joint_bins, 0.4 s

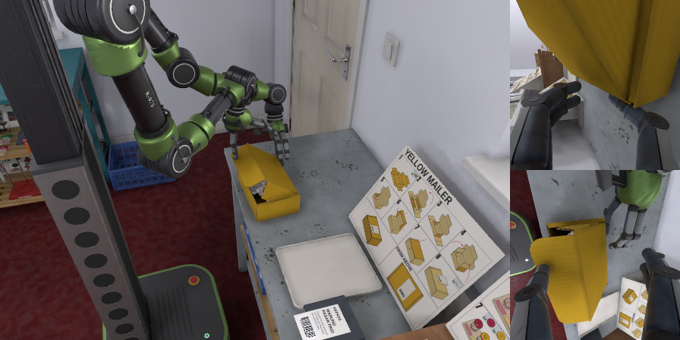R joints -43 6 96 10 -112 45, 427 65 192, 45 1 -89, 89 1 45, 126, tips 0 -76 145, 12 75 147, -12 74 147. L joints 1 20 50 20 -74 -106, 531 77 90, -11 -86 -50, 7 50 -87, 40, tips 0 29 145, 12 -28 147, -12 -28 146. Torso joints 796. Base. Camera 121 -993 977, 21 74 -63, 95 -30 -3

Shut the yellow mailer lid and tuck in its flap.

132 134 114 127 134 123 255 128 128 128 128 128 128 128 128 128 128 128 128 128 128 128 82 128 129 129 128 128 128 128 128 128 128 128 128 128
